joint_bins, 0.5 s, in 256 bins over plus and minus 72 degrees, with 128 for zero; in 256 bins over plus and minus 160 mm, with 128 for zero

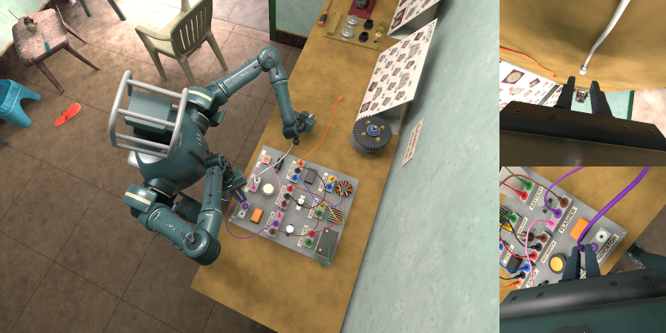R joints 116 11 -97 131 90 -97 163, 319 -46 129, 47 -21 -86, -66 -72 -19, 10. L joints 107 58 -130 113 50 -103 -42, 429 453 36, 14 80 -58, -99 17 0, 27. Torso joints 330. Base. Camera 555 -267 1231, -22 30 -93, 91 39 -9

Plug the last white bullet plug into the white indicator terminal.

120 115 111 126 116 128 116 0 128 128 128 128 128 128 128 63 128 128 128 128
